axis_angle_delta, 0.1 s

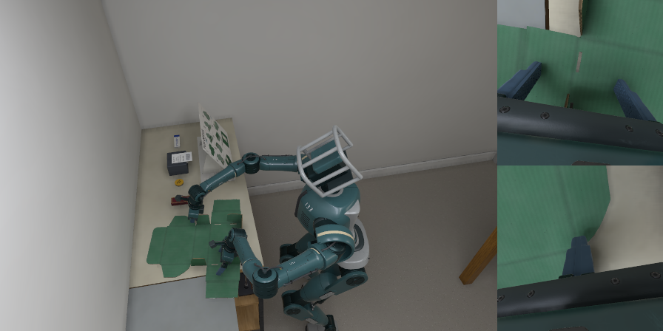R 652 -83 37, 24 0 -97, 0 -100 0, 0. L 503 138 20, 43 3 -90, -3 -100 -5, 109. Base. Camera 314 993 1464, 3 -71 -70, -100 -1 -4

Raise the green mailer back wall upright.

right position: -0.9 0.0 0.5; rotation: 0.01 0.98 0.22 3.8
left position: -0.1 0.2 -2.4; rotation: 0.87 -0.44 0.21 2.4; gripper: 11.0
base: 0.0 0.0 0.0
